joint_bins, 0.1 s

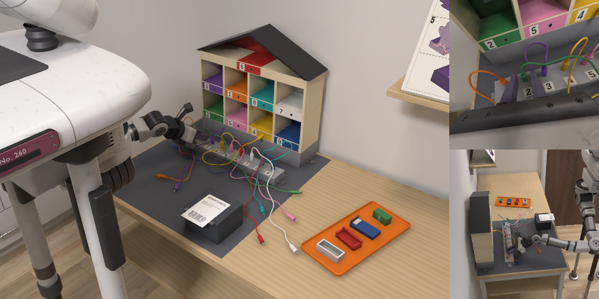R joints -95 66 94 115 133 42 -23, 784 224 49, 83 -6 -55, -8 -100 0, 26. Torso joints 613. Base. Camera -218 -740 865, 64 55 -53, 64 -77 -2

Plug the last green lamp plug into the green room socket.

126 129 128 130 127 129 128 61 128 128 128 128
